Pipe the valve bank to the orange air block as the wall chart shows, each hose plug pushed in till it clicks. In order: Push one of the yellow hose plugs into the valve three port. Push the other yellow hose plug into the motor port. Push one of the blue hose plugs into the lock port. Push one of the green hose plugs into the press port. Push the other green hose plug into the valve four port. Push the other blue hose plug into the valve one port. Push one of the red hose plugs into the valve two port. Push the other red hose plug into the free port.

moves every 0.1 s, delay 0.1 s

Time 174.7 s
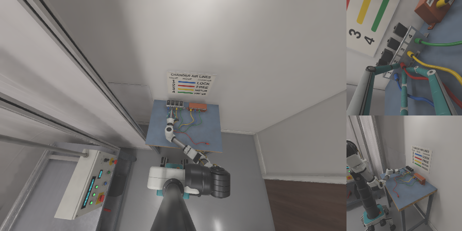C564 R495779401509532594497595468008t500482700i502507699m494502700e552747270

Ri512492499m497508498
Rt500500501i515489500m498508498
Rt500498500i515494499m495506499
Rt500498500i505508499m493504500
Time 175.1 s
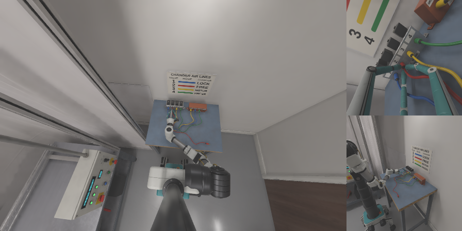C564 R495779401509531595497595469013t500485699i513500699m492505699e552747270

Ri500511500
Ri498508501
hold
hold
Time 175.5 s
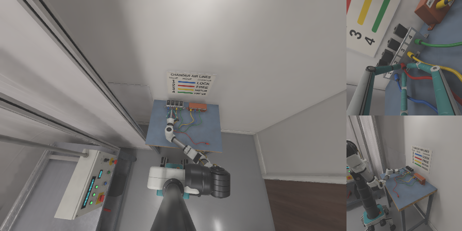C564 R495779401509531595497595469021t500483699i515507698m486508699e552747270

hold
Ri501502501
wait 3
Re512495514
Re522489527
Re529482538
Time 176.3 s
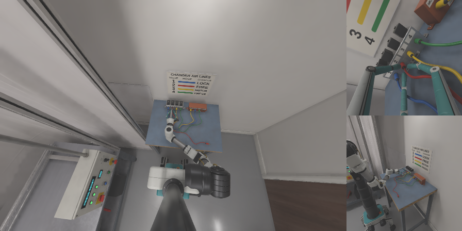C564 R495779401509531595498595469021t500483699i515508699m486508699e553747271

Re528479540
Re525476541
Re521474541
Re518471541
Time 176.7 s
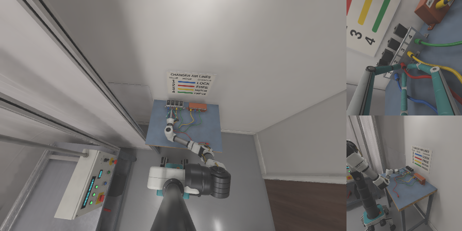C564 R495778401509531595497595469021t500483699i515509699m486508699e561740284

Re514469541
Re510468540
Re507466540
Re503465539
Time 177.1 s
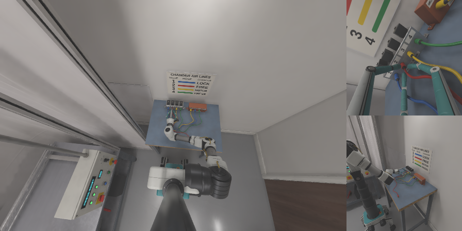C564 R495779401509531595497595470021t500483699i515509699m486508699e566731297

Re500463538
Re496462537
Re492461535
R500498499e490461533
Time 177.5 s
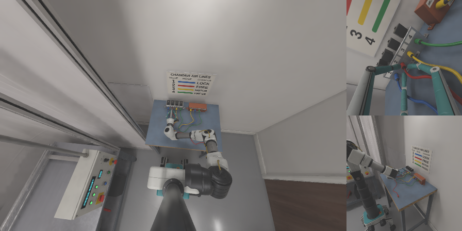C564 R495778401509531595497595470021t500483699i515509699m486508699e567719309

R500491497497501500500e495467525
R502482494495504500500e502476516
R506470486492509501500e508483509
R511463479490515502500
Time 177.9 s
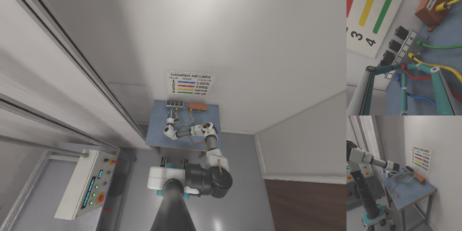C564 R496776399511534594496594467022t500483699i515509700m485509699e565708318

R516464474489519502500
R520471471490522502500
R523479469492523502500
R525485468494524502500
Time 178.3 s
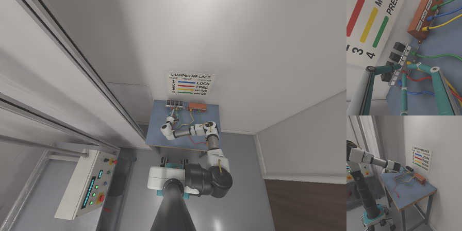C564 R503766391528545585486589457022t500483699i515509700m485509699e567705319

R526489468496524502500e496511494
R525492468496522502500e494489509
R525494467497522502500e488448531
R529495466497523502500e481420543
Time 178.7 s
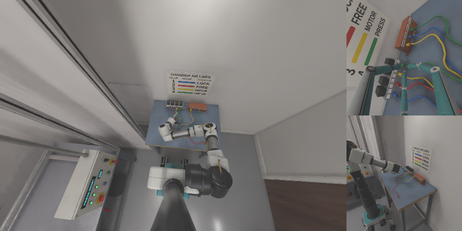C564 R513763379547551572472586458022t500483699i515509700m485509699e566707318

R535495463497525502500e481419538
R539496461497526502500e487436525
R539497459496526502500e495455514
R539498459497526503500e503468508
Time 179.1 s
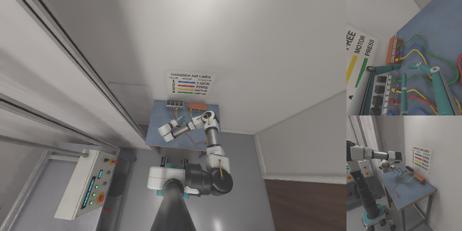C564 R525762366563554556459584465022t500483699i515509700m485509699e561684330

R538500459497526503500e510477504
R538501459497526503500e513477503
R538501459498526503500e512473503
R538502458498526504500e508464504
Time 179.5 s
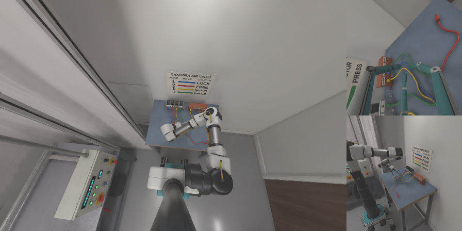C564 R539762351574558535448582476022t500483699i515509700m485509699e563674332

R539503458499526504500e516470501
R540504459499526504500e525481497
R540507459499526504500e537495492
R540509459499525504500e544503488
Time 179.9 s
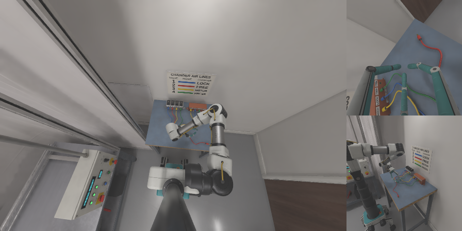C564 R552764336578561513439579492022t500483699i515509700m485509699e568665333

R540514460499525504500
R540520460499524504500
R537527465500522504500
R532531470500518503500
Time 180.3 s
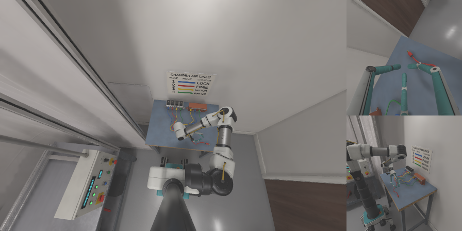C564 R566770322575565490435576509022t500483699i515509700m485509699e583667328

R523529480501512502500e529522482
R515524487500507501500
R507515494
hold
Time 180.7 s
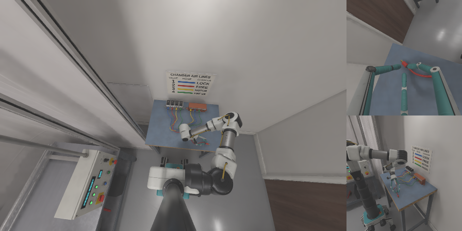C564 R573780315572567480436574518022t500483699i515509700m485509699e592673322

hold
hold
R500499499i499499500
R501501499
R503502498t500511496i485491494m514492495
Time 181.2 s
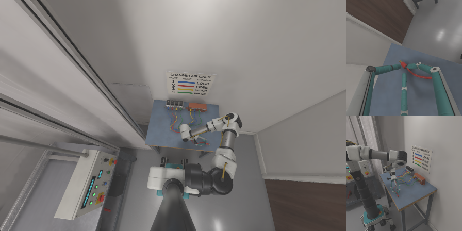C564 R573781314571567480436574518022t500483699i515509700m485509699e593675322

R506505498t500501500i498499500m501499500
R507508497t500506499i492495498m507496498
R507509497t500518494i478487490m521488490
R505509498t500501500i499499500m502499500
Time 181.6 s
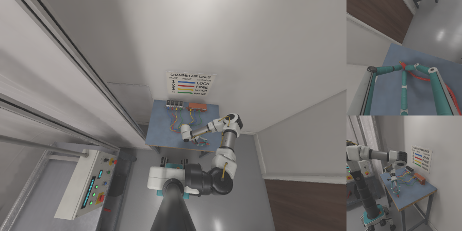C564 R576783314571567480436574518005t500489698i506503697m492504697e594676321

R503507499t500493503i508505503m493505504
R501505498
Ri508509504
Ri503503501
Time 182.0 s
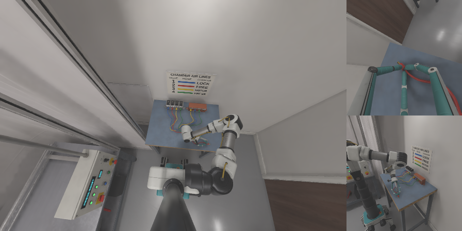C564 R577786314571567480436574518013t500486699i511506699m489507700e595677320

hold
R499499499
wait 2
Ri492496500m506497500
Ri488493500m510494499
Ri493496500m509495499
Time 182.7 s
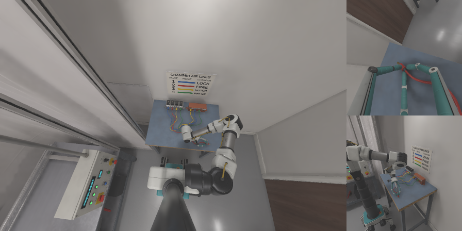C564 R577786314571567480435574518013t500486700i511506700m489506700e595678320

hold
Ri496500497m510499497
Ri495502496m511500495
Ri495503495m512501494
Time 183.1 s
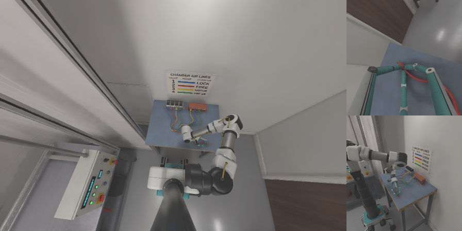C564 R577786314571567480435574518009t500486700i509503701m491503701e595678320

Ri492503495m510501494
Ri489502496m508500495
hold
hold
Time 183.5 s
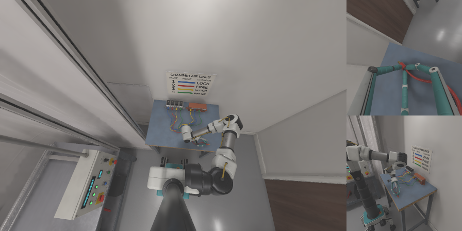C564 R577786313571567480435574518011t500486700i510506698m493507698e595678320

R499496500
R499492500
R499486500
R499480500
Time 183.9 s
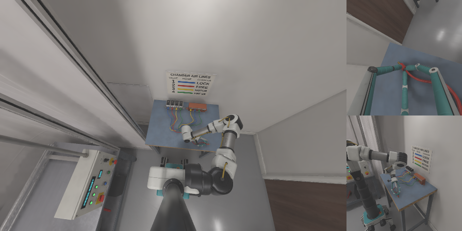C564 R577785314571567480435574518011t500486700i509507698m492507698e595677320

R499475502
R500472503
R499475504
R500479503
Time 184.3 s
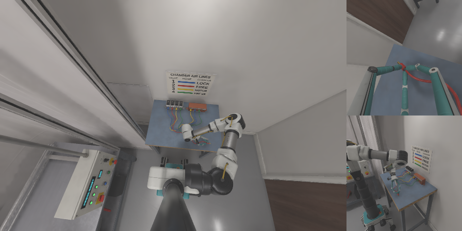C564 R577778314571567480435574518011t500486700i509507698m492507698e597673320

R499487502
hold
R499497500
hold
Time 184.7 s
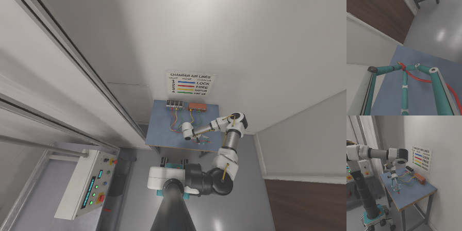C564 R577773316571567480435574518011t500486700i509507698m492507698e598669320

hold
R499497501500498500500
R499495505500494500500
R499491511500488500500
R499488516500483499500e497488504
